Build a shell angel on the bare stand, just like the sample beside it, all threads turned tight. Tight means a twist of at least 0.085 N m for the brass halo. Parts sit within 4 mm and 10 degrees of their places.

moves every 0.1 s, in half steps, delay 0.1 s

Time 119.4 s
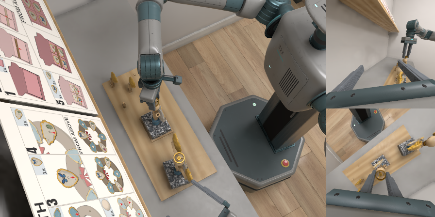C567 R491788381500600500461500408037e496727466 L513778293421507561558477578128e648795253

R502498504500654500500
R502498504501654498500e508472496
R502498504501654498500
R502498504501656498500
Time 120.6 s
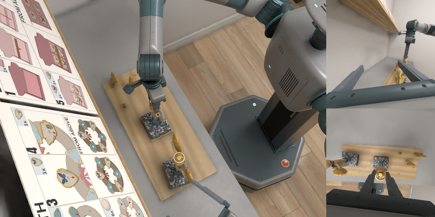C567 R491788381500600500471500596037e500714466 L513778293421507561558477578128e648795253

R502498504500632500500
R502498504500610500500
R502498504500592500500e511474488
R502498504500584500500
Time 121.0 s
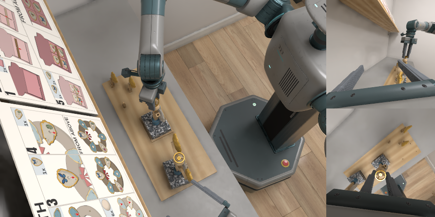C567 R491788381500600500539500592037e502709465 L513778293421507561558477578128e648795253

R502498504500580500500
R501498503500580500500
R501498503500580500500
R502498504501576498500
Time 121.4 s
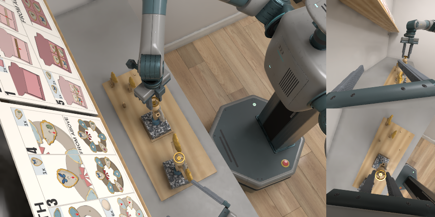C567 R491788381500600500573500568038e504705465 L513778293421507561558477578128e648795253

R502498504500556500504
hold
hold
R502498504500506500506
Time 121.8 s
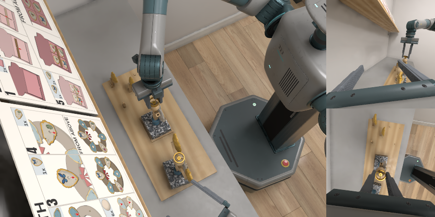C567 R491788381500600500589500546037e505702464 L513778293421507561558477578128e648795253

hold
hold
hold
hold
R502498504500502500511
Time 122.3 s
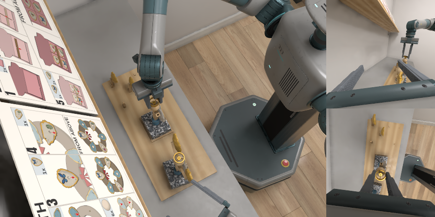C567 R491788381500600500590500544037e505702464 L513778293421507561558477578128e648795253

hold
hold
hold
R501478503
R499460504
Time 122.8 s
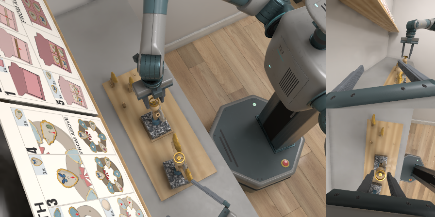C567 R491788381500600500590500544048e506702464 L513778293421507561558477578128e648795253

R497454512
R489464527
R474484550
R458502573
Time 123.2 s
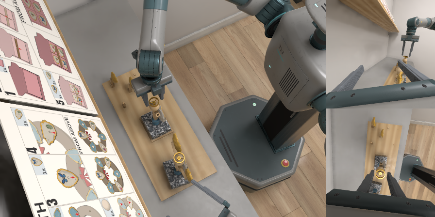C567 R491783382500600500590500544048e507700465 L513777293421507561558477578128e648795253

R442518594500498500500
R432530606
R424540610
R419548610e494542573
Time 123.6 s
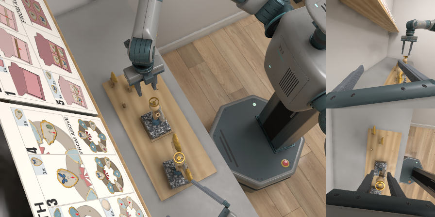C567 R483784394500600500590500544048e506703476 L513778293421507561558477578128e648795253

R417556606501498503500
R416564600
R413570594
R413576591499498502500
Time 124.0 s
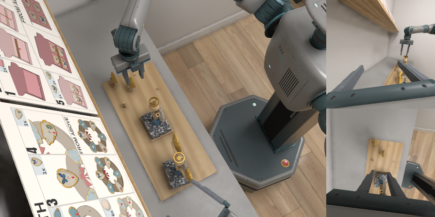C567 R470792410500600499589500545048e505710487 L513778293421507561558477578128e648795253

R411582582
R412584578
R414586567499498504500
R421586558
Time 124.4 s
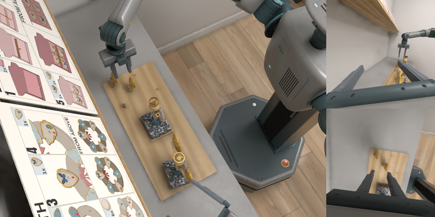C567 R457804423500600499589501546048e503719493 L513777293421507561558477578128e648795253

R437576544
R453560531
R471538519
hold
